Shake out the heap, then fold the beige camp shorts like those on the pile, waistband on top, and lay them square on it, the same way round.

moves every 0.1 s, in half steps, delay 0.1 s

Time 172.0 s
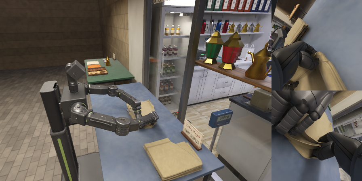C526 R540709508524596512481492598001t515539600i519552603m503553603r490553603l477554592e482652433 L511710500507600506471496596000t512458598i517446604m503445604r490446602l477445592e447655567

R498504506t503526482i498480492m501491497l500498500 L495500507t506478486i500521492m501511496r500503500l500503500
R498504506t504527482i499479492m501491497r500498500l500498500 L497502509m501512496r500503500
R497504508t503527481 Lt506478485i501522491l500502500
R497504508t504527481i498479491m500490496r500498499l500498500 L497502509t507477485i503523491m501512496r500503500l500502500
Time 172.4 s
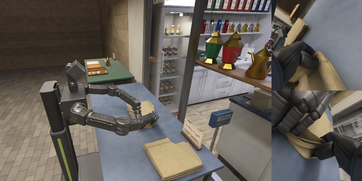C526 R540709508524596512481492598000t515540600i519552604m503552604r490550603l477552592e482652433 L511709500507600506471496596000t510457598i514446604m503446605r490448603l477448592e447655568

R497502508498500499500i502478491r500498499l500498500 L495502507500500500500m501513495
R498502506t504526482r500498500 Lt506477484
Ri500477490l500499500 Lt506476484i500523490r500503499l500501500
Rt503526481m501491497r500498500l500499500
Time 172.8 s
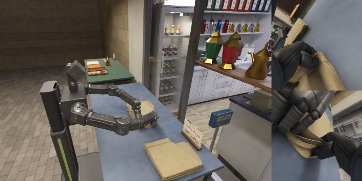C526 R540709509524596512481493598000t516542600i518552605m503549603r490548602l477549592e482652434 L510709501507600506471496596000t512457598i517446605m503446605r489450603l477449592e447655569

hold
Rt502527481l500499500 Lm501514494l500501500
Rm501491496 Lt506476483i500524489
Ri498476489r500499500l500499500
Rt502527480 Lt506476483
Rl500499500
Rr500499500
Rt503528480
L497502503
R499498504498502499500i499475489 L495496507
R497490509496502499500t503528479m500490495l500499500 L495488513498500499500
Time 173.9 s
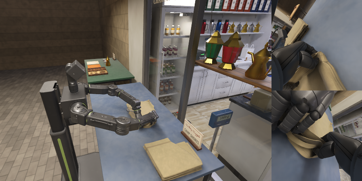C526 R540709509524596512481493598000t516543600i517552605m504548604r490545602l477547592e482652434 L510709501507600506471496596000t512457599i518446605m504445605r489450603l477451592e447655569

R493478519497502497500r500499500 L492476523
R490466528495502496500i499474488m501490495 L489466530496500499500
R486452540 L485452541r500502500
R483442549498500495500 L483442549496500501500m500514494
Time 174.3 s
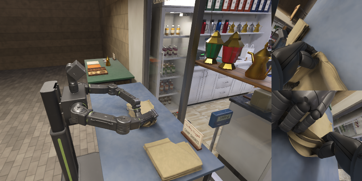C526 R540707511525596510482494598000t516542601i517552606m503547604r490544602l477546592e483650434 L510707504508600505471497596000t513457599i518446605m504446605r489451602l477451592e446654573

R481432559498500495500e509458533 L481434559
R478426567e509452541 L479428565
R476422572497502497500 L478424573498500499500
R475420576497502497500 L475420576l500501500
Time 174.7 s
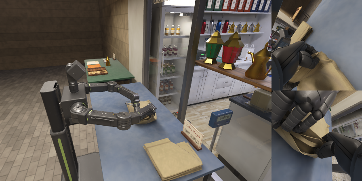C526 R537697519527596508482496598000t516543600i517552606m504547604r490544602l477546592e484644438 L508697512508600503471499596000t513457599i518446605m503447605r489453602l477451592e443650582

R476418579 L476418580496500499500i498525489r500501500e468464565
R475416582498500495500 L473418582
R474416584e499452570 L475418582t505475482m501513494
R472418585498500495500 L472420584497502501500
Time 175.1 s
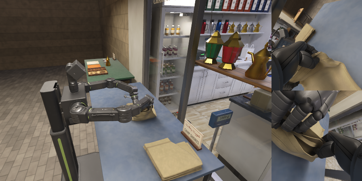C526 R534687530529596507483498598000t516543600i517552606m504547604r490544602l477546592e485637446 L505687522509600502471501596000t513457599i519446605m503448605r489453602l477452592e438644592

R472422585 L474424584497502501500t505475482
R472426584499502496500 L472426584
R475432582499502496500 L475432582498500499500m500513494
R476438580498502495500 L474438580498500499500
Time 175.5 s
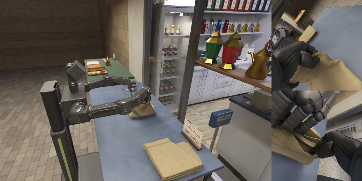C526 R530673544531595506483500598000t516543600i517552606m504547604r490544602l477546592e484629457 L501673537509600500472502596000t514456599i520446606m504448605r489453602l477452592e432640601

R475446576 L475446576496500499500e466482535
R476454572498502495500 L476454572
R477464564e479482575 L479464565r500501500
R481472555499502496500 L482472555498500499500e473484522
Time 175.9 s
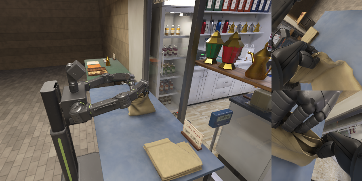C526 R527664557533594504484502599000t516543600i517552606m504547604r490544602l477546592e481625469 L497664549510600498471504596000t514457599i520446606m504448605r489453602l477452592e425637607

R487482536 L487482536
R491490518499500497500
hold
hold
